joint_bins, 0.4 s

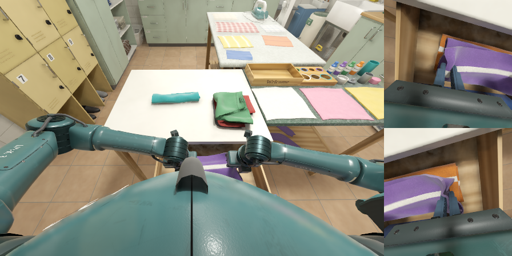R joints 41 51 -77 124 -140 79 -108, 342 -175 789, 20 4 -98, 1 -100 -3, 8. L joints 63 24 -101 115 -135 81 -82, 338 35 796, 21 -4 -98, 0 -100 4, 14. Torso joints 414. Base. Head 0 52. Camera 105 0 1335, 62 0 -78, 0 -100 0

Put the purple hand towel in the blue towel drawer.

136 123 133 112 154 130 114 10 132 128 135 113 152 121 109 18 128 128 128 128 128 128
